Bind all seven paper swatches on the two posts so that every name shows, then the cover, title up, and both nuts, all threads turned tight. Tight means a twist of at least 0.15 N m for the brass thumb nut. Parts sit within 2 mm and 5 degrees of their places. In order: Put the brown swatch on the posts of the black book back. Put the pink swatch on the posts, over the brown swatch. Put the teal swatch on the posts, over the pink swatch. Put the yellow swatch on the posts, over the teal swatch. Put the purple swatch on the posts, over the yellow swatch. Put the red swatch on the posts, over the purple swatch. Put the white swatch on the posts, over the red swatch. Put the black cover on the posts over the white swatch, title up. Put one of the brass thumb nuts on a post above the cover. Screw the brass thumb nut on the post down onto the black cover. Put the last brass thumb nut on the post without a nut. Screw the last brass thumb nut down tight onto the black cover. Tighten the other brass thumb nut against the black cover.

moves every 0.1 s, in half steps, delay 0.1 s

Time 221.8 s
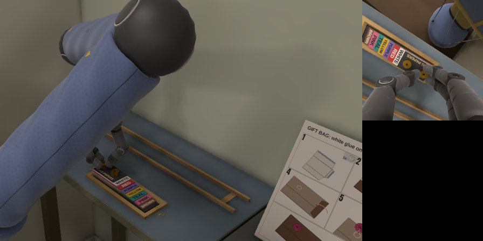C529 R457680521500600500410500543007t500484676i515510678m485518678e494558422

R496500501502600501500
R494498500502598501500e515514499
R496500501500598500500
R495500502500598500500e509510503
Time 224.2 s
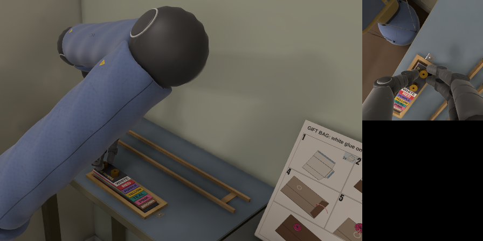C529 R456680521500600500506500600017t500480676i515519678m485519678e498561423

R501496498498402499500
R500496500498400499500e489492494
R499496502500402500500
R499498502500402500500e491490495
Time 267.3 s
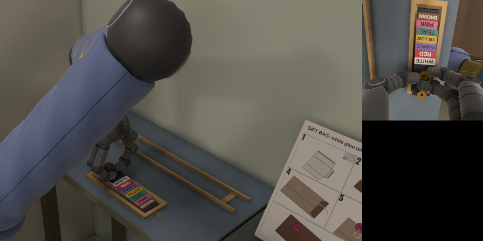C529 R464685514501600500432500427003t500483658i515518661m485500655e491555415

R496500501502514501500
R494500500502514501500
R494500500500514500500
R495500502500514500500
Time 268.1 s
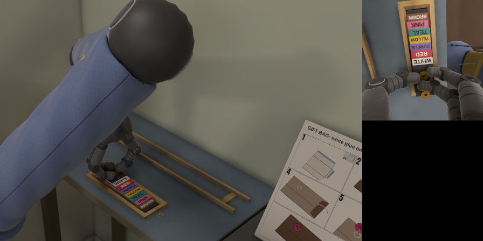C529 R464685514500600500419500441003t500483658i515518661m485500655e492556415

R493500502500514500500
R495500502500514500500
R497498501500498500500
hold
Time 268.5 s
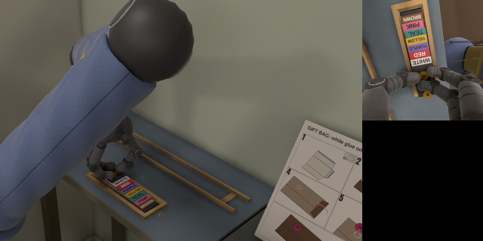C529 R465685514500600500414500449003t500483658i515518661m485500655e492556415

Rt500509495i500486491m500500501
hold
hold
R496498501500512500500
R497498501502522501500
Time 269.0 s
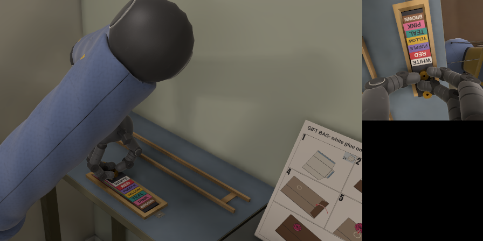C529 R465685514500600500416500446003t500483658i515518661m485499655e493556415

R497498501502524501500
R496498501500524500500
Re500500500
R496500501500506500500
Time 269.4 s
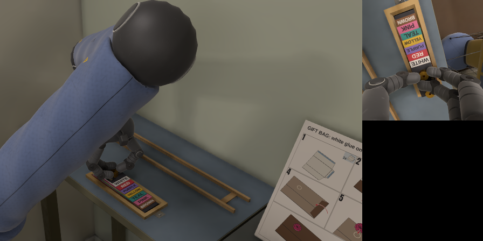C529 R465685514500600500408500461003t500483658i515517661m485500656e493557414

hold
hold
R497498501500500500500
hold
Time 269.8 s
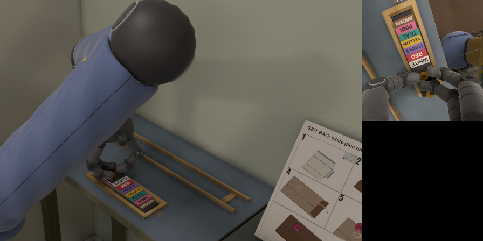C529 R465685514500600500408500461003t500483658i515518661m485500656e493557414

hold
hold
R497498501500500500500
hold
hold
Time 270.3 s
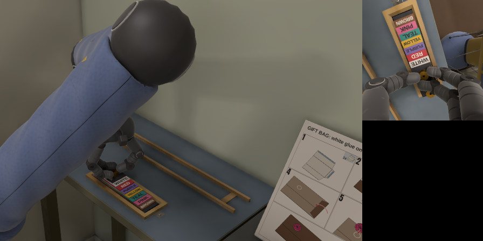C529 R465685514500600500408500460003t500483658i515518661m485500656e493557414

Rt500509496i500485491
Rt500506497i500489494
Rt500502499i500497498
Rt500499500i500501500m500501500
Rt500497500i500503500m500503500
Rt500496500i500504500m500504500
Rt500495500i500505500m500506501
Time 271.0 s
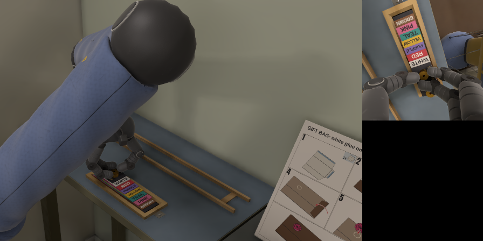C529 R465685514500600500408500460008t500481658i515520661m485502656e493557414

Rt500492500i500506500m500518503
Rt500496500i500502499m500515503
Ri500500499m500515503
Rt500501500
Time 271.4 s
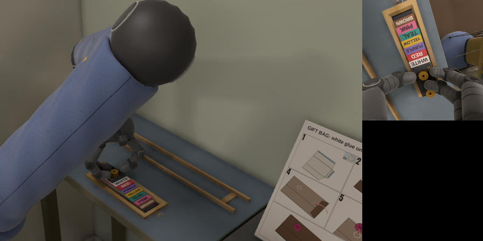C529 R465685514500600500408500461023t500475658i515524661m485518659e493557414

hold
hold
R498496499
R496486501501502498500
R496474501501504498500
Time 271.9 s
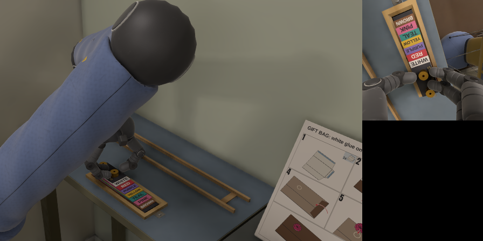C529 R465685514500600500408500461024t500476658i515523660m485522660e493557414

R496456501
R497440501e475480474
R497422501e466474469
R496414501e464474469
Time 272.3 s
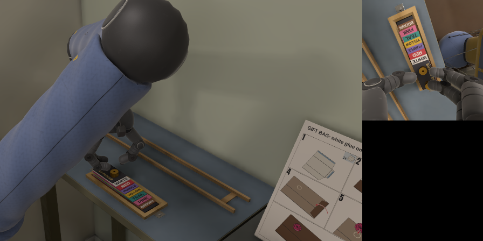C529 R465675514500600501407501462024t500476658i515523660m485522660e488552408

R496422501e467478474
R497440501e474484483
R497460501e482490490
R497474501
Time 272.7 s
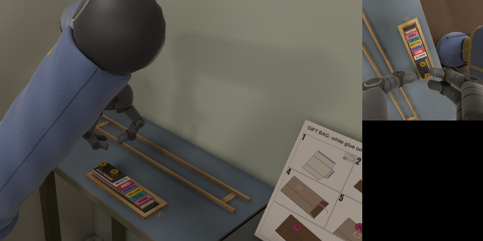C529 R464660514500600501407501462024t500476658i515523660m485522660e481548404

R497486501
hold
hold
hold
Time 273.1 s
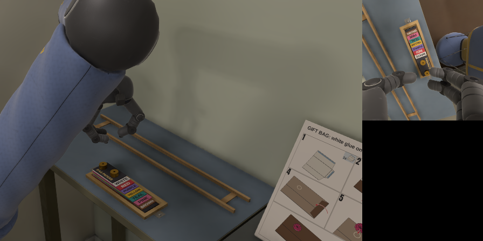C529 R464658514500600501407501462024t500476658i515523660m485522660e481548404

hold
hold
hold
hold
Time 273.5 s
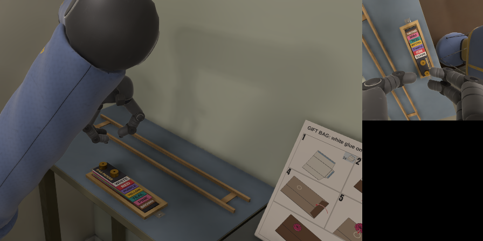C529 R464658514500600500407501462024t500476658i515523660m485522660e481548404

hold
hold
hold
hold
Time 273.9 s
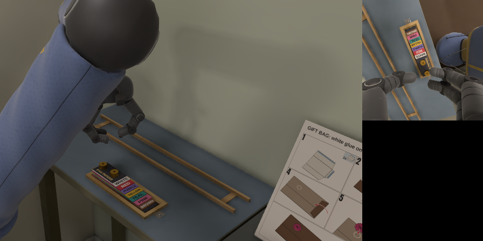C529 R464658514500600500407501462024t500476658i515523660m485522660e481548404

done
